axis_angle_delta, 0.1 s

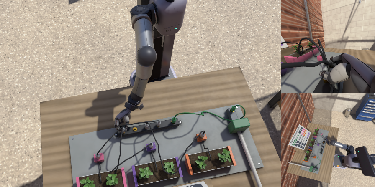R 519 -404 898, 82 -16 -55, -10 -98 15, 11, tips 17 29 104, 21 52 105, 5 53 105, -8 36 47. Base. Camera 987 -450 2263, -42 13 -90, 30 95 0

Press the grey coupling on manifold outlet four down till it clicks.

position: 0.1 0.1 -0.9; rotation: -0.91 0.41 0.00 1.4; gripper: 0.0; thumb: 0.3 4.4 -3.1; index: -0.5 -2.5 -1.2; middle: -0.1 -2.6 -1.5; ring: 0.0 0.1 0.0
base: 0.0 0.0 0.0
